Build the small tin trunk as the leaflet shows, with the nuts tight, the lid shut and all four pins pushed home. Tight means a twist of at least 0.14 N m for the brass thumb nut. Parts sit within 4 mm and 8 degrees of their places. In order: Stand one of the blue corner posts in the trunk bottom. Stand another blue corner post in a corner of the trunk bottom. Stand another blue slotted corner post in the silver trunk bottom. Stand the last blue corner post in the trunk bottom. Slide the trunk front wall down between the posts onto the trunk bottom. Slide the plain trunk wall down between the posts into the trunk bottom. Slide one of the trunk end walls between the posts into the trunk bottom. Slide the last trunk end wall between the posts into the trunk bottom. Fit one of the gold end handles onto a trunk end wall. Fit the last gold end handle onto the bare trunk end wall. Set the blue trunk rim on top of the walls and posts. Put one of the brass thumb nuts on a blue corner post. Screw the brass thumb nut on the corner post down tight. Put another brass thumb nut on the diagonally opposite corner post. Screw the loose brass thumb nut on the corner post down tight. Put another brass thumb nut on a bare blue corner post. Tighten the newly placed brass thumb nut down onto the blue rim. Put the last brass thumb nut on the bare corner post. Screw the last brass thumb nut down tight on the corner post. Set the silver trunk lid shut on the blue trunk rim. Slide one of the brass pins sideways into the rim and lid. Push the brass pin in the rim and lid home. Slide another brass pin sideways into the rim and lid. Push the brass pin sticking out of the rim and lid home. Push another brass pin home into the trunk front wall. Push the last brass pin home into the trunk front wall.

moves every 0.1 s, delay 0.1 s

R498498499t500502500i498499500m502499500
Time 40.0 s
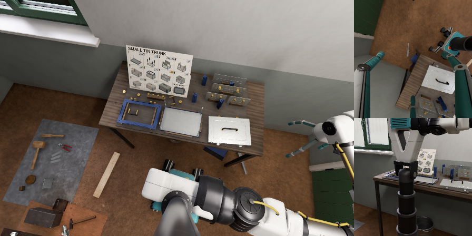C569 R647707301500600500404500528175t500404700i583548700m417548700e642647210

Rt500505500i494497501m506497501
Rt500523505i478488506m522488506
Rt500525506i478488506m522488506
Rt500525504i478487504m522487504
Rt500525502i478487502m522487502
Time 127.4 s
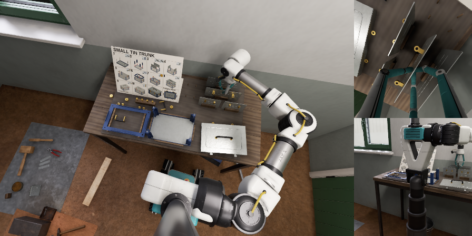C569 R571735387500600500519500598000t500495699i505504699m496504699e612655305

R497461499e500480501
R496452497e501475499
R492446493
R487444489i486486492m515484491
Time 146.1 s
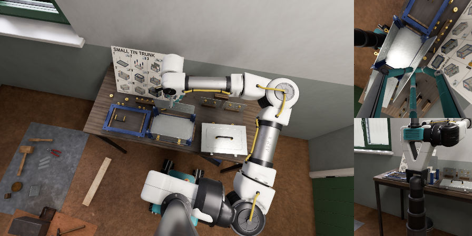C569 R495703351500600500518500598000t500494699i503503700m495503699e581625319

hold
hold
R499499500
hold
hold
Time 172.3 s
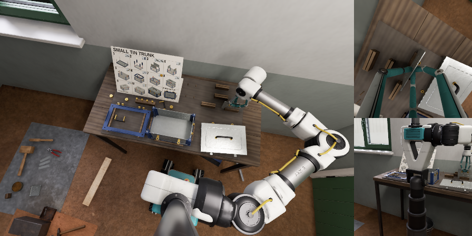C569 R585734364501600502481502402000t500492699i504502699m496502699e630652283

R490457497500502500500e499480501
R477456495500505500500e496477505
R463458493500508500500
R449463490500511500500
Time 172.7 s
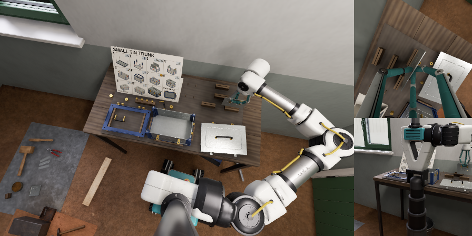C569 R581720363501600502478502403000t500492699i504502699m497502699e630645284

R442469488499514500500
R440474487499518500500
R440476488499520500500
R441477488500521500500e478484523
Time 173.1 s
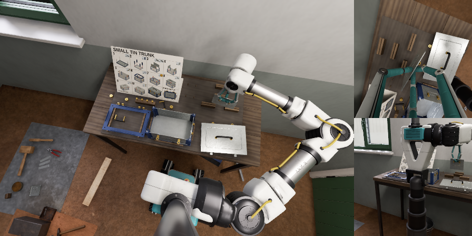C569 R562710359501600502461502408000t500492699i504502699m497502699e625639291

R442477488500521501500e476480522
R444478488500522501500
R446480488500522501500
R448480489500522500500
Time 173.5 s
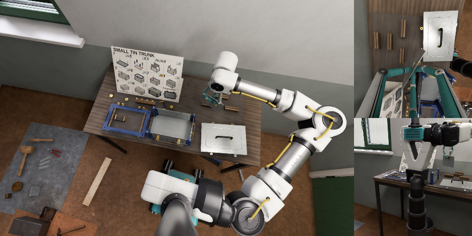C569 R542702355501600501438502421000t500492699i504502699m497502699e616633299

R449480490500522500500
R450480489499523500500
R450481490500523501500
R450481489500522501500e467479515
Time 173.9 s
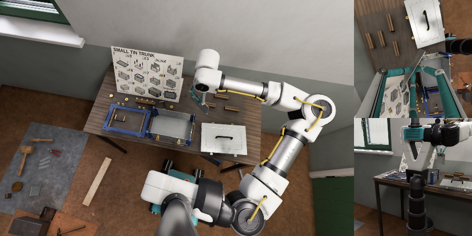C569 R525696352502600501420502441000t500492699i504502699m497502699e605627306

R450481490500522501500
R450480489500522500500
R449480489500522500500
R447481489500522500500
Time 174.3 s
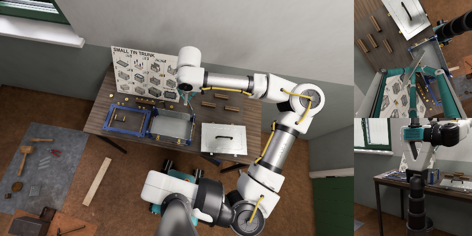C569 R508689348502600501407502464000t500492699i504502699m497502699e593619312

R445482489500522500500
R442485488500522500500e452479508
R440487488500522500500
R440493487500520500500
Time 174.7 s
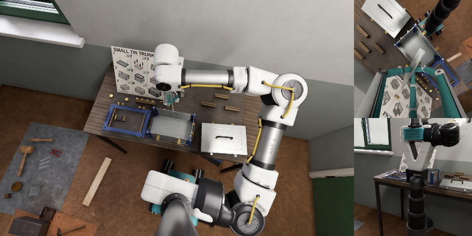C569 R490684344502600500401502490000t500492699i504502699m497502699e577612315

R442500487500518501500
R448510489500515501500
R455519491501512501500e461502505
R465530492501508500500e468507506
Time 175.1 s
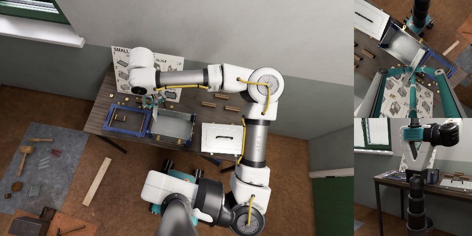C569 R471684340502600499401502511000t500492699i504502699m497502699e560608318

R473538494501506500500e475512507
R482541495500504500500e484517508
R490540498
R495532498500501501500
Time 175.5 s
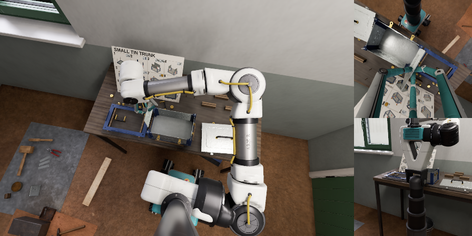C569 R462698338502600500402502519000t500492699i504502699m497502699e550612320

R498523499
R500512499
hold
hold
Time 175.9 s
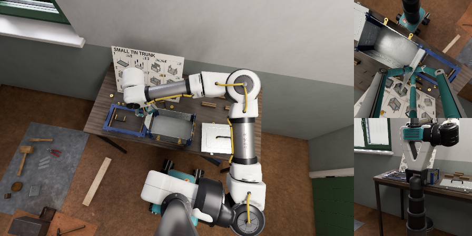C569 R461706338501600500402502519000t500492699i504502699m497502699e549616321

hold
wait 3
R499499499500500499500
hold
R500500499501501502500
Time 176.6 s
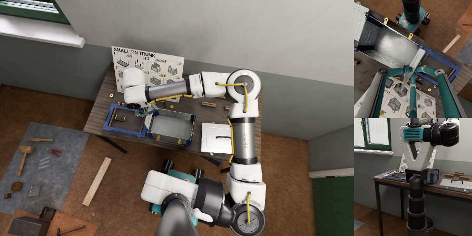C569 R462706338502600500402502519000t500492699i504502699m497502699e549616322

R501502499502501504500
R502503499
R501504499
R500504499
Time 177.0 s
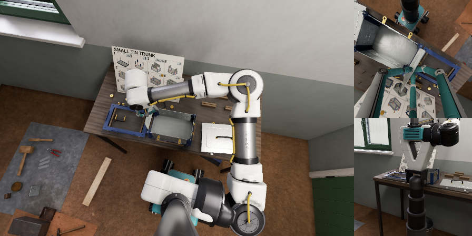C569 R462706338499600501402498520000t500492699i504502699m497502699e552617322

R499503499
hold
R499501499
R499502499
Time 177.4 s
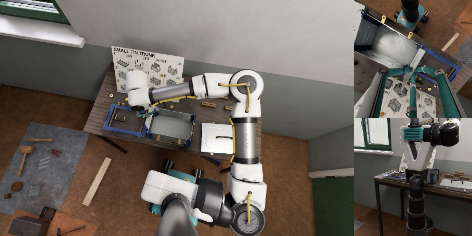C569 R462708338498600501402498520000t500492699i504502699m497502699e552617322

R499503499
R499504499
R499505499
R499506499
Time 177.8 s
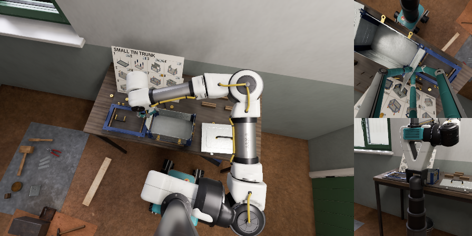C569 R462709338498600501402498520000t500492699i504502699m497502699e552618322

R499506499
R499505499
hold
hold
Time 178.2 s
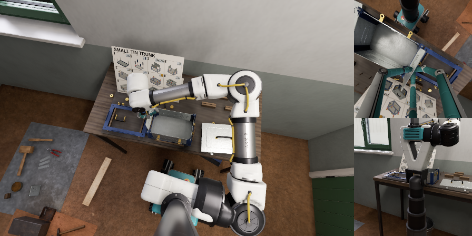C569 R462711338498600501402498520000t500492699i504502699m497502699e552619323

hold
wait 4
R500510499e500503501
R500521499e498509503
R499535499e497516505
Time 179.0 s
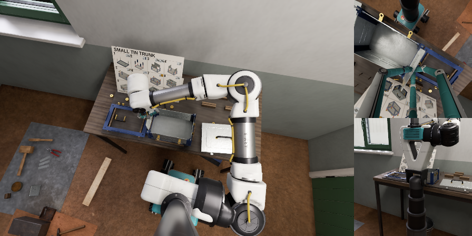C569 R462713338499600501402498520000t500492699i504502699m497502699e551620323

R499541499e496520506
R499543499e496522506
R499539499e496520505
R499530499e498517504
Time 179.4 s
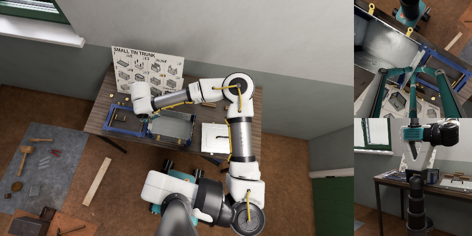C569 R462727338499600501402498520000t500492699i504502699m497502699e550625324

R499521499e497512503
R499511499e501505501
hold
hold
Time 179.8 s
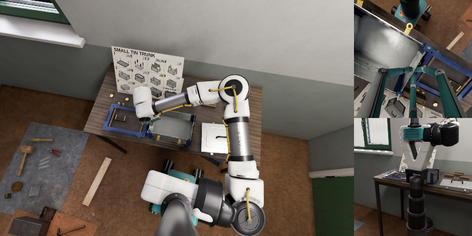C569 R462735338498600501402498520000t500492699i504502699m497502699e549630326

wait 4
Rt500508497i490494495m510494495
Rt500501500i500500501m500500501
Rt500499500i501500500m499500500
Rt500498500i501500500m499500500
Rt500498500i501500499m499500499
Rt500498499i502501499m498501499
Rt500492500i508505500m490505500
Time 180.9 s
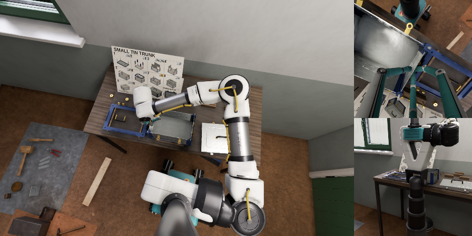C569 R462735338498600501402498520003t500489699i506503699m495504700e549630326

Rt500490500i510506500m489506500
Rt500494501i508505501
hold
hold
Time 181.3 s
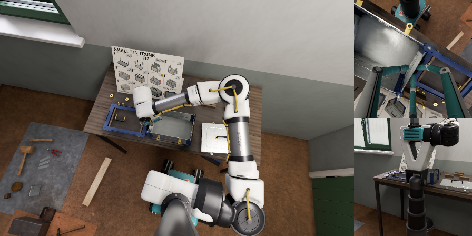C569 R462735338498600501402498520025t500480699i516509699m484509699e549630326

hold
R499488499
R499477499
R499468499
R500468499
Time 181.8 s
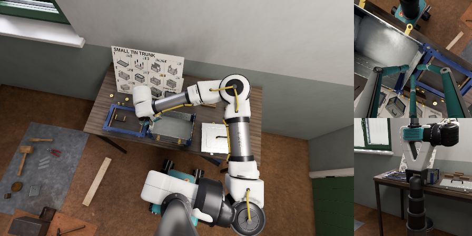C569 R462731338498600501402498520026t500481699i517510700m483510699e549628325

R500477499
hold
hold
hold
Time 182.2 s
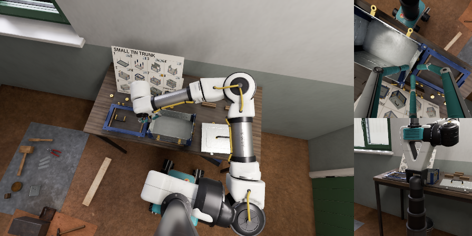C569 R462723338498600501402498520026t500481699i517510700m483510699e550625324

hold
B498504500
B495511500
B492521500
R494500499500500500500 B489530500
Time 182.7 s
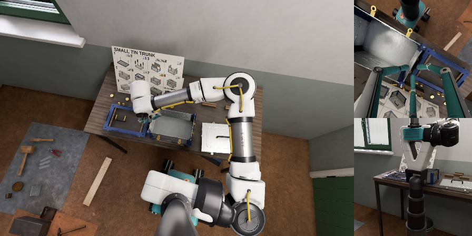C569 R461723338498600501402498520026t500481699i517510700m483510699e548625324

B486538500
B482545500
B480551500
B478557500
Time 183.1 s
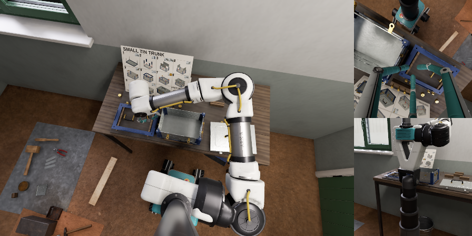C569 R459723339498600501402498520026t500481699i517510700m483510699e546625325

B476561501
B474564501
B474566500
B474568500
